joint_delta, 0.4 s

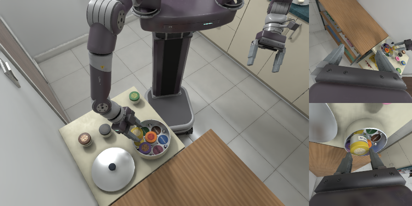R joints 28 69 6 79 -127 -41 40, 515 -294 119, 22 48 -85, -91 41 0, 52. L joints 32 -6 60 118 -62 -54 -159, 405 216 317, 76 -37 -53, -32 -93 18, 94. Torso joints 904. Base. Camera 846 -286 889, -51 9 -86, 16 99 1

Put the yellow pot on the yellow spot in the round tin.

R497502501498506500496490 L500501500500499500500500 B500500500
